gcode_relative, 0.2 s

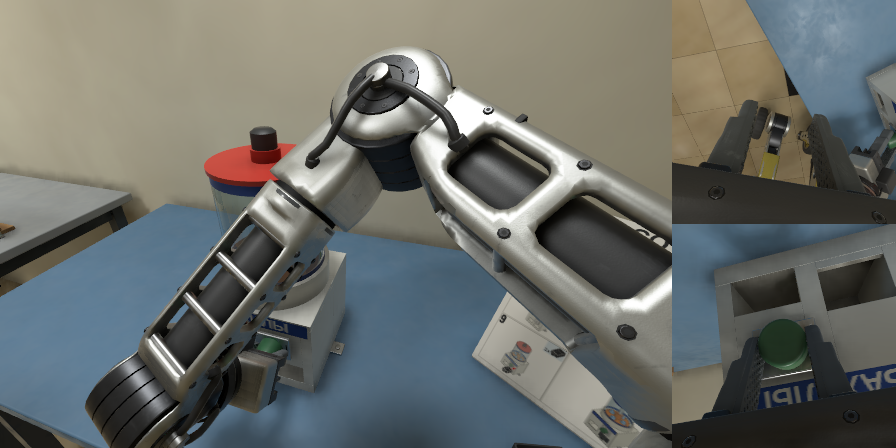R 425 -61 101, 56 -49 -67, 66 75 0, 34. L 519 221 332, 0 0 -100, 11 -99 0, 42. Base. Head -24 30. Camera 123 -37 478, 79 -35 -50, -40 -92 0

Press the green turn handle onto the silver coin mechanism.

T1 G91 G1 X2.0 Y-1.4 Z1.0 A-0.1 B-0.3 C0.2 S24.3
